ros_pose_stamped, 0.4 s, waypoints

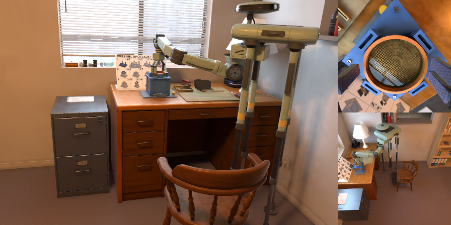R 801 -65 179, 0 0 -100, 6 100 0, 120. Base. Camera -252 1900 576, 41 -86 -31, -89 -45 5
pose: {position: {x: 0.8005, y: -0.0652, z: 0.1786}, orientation: {x: -0.028, y: -1.000, z: 0.001, w: 0.001}}
gripper: {position: 0.1200}
base: {forward: 0.0000, left: 0.0000, turn_left: 0.000}

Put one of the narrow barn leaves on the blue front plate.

pose: {position: {x: 0.7895, y: -0.0949, z: 0.2103}, orientation: {x: 0.067, y: -0.998, z: -0.011, w: 0.007}}
gripper: {position: 0.0800}
base: {forward: -0.0006, left: 0.0003, turn_left: 0.000}
